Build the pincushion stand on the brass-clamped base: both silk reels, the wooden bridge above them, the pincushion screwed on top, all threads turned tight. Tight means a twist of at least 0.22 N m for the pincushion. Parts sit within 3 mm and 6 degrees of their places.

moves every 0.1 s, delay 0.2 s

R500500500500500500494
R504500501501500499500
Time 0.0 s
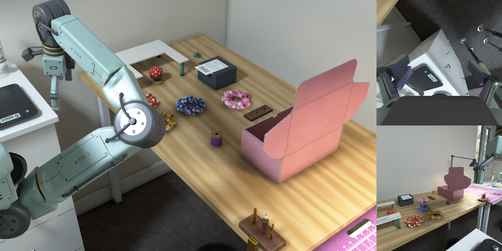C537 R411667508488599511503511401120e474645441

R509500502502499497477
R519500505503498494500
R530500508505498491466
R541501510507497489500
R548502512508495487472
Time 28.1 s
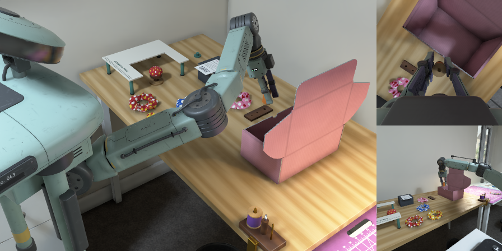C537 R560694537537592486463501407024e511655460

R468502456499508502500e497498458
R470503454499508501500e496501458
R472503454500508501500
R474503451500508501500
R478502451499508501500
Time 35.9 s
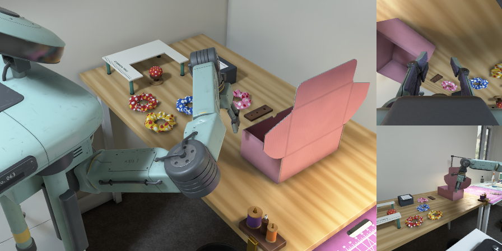C537 R530700520527595517410519538053e504655421

R522502549507513502500
R524504547506513502500
R525507546506513503500
R525511543505512503500
R526517542504512503500
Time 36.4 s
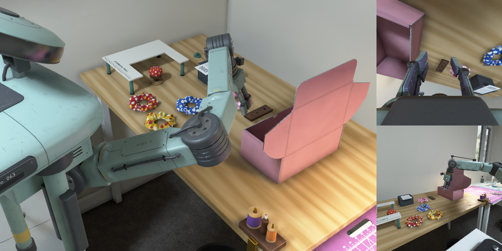C537 R542701546526594521421509560053e511656445

R526521541504511503500
R525523539504511502500
R524524536503511500500
R521524529502509499500
R517521521502506498500
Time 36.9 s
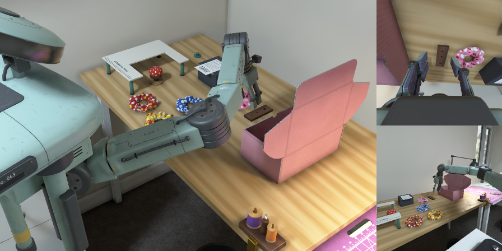C537 R555712568525595521435500576053e513664469

R512516512501504498500
R507510505
R504505501
hold
hold
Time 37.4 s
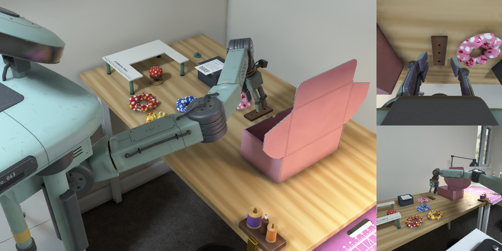C537 R560720575528594520440500580053e512668477

hold
R501504500
R502508502
R504514504
R506518505
R506518504
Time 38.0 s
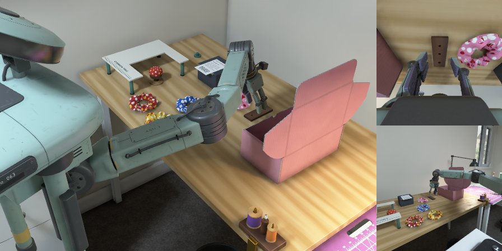C537 R561723575528594520440500580053e512670478

R504515503
R503510502
R502505502
R501502501
R500501500
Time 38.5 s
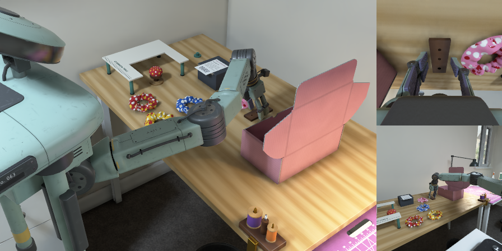C537 R563730577528594521440500580053e512674481

R500500500500500500477
R500500500
hold
hold
hold
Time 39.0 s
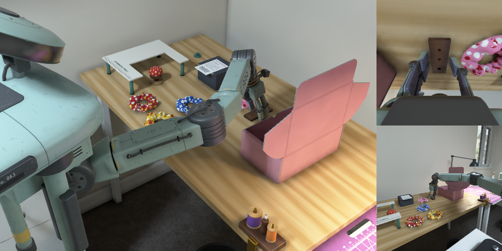C537 R563730577528594521440500580041e512674481

hold
hold
hold
hold
hold
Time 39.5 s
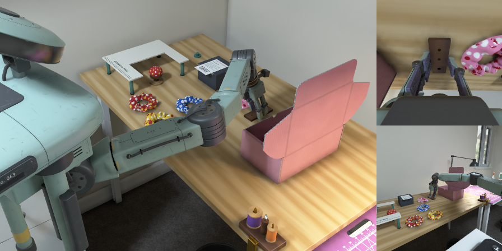C537 R563730577528594521440500580039e513674481

R500496500
R500491500
R499484498
R499477495501499500500
R498471486500496500500
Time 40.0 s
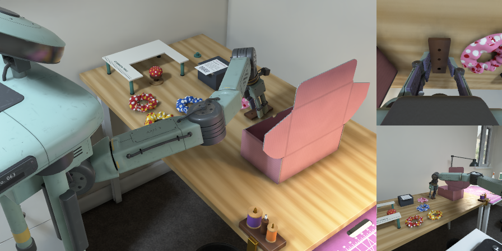C537 R563725577528594521440500580039e512672480

R496469478499493499500
R494467468499491498500
R491469462498490498500
R488469457497489498500
R485471457495489497500
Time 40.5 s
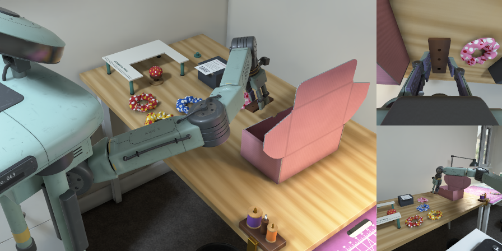C537 R560710563529593523430503572039e513663464

R483475455494488497500
R481480453493488497500
R480488453493487497500e493494458
R478493452492486498500e496509457
R477495450492486498500e494511456
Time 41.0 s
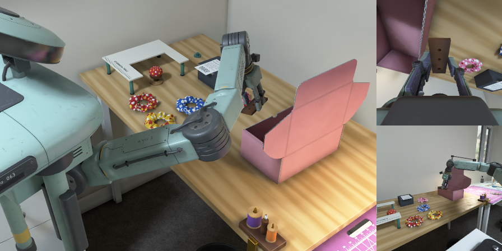C537 R551698539530593520417515554039e510655440

R478496450492486498500e489504457
R478497450492486498500
R478498449492485499500
R480499447491484499500
R482500447491484498500
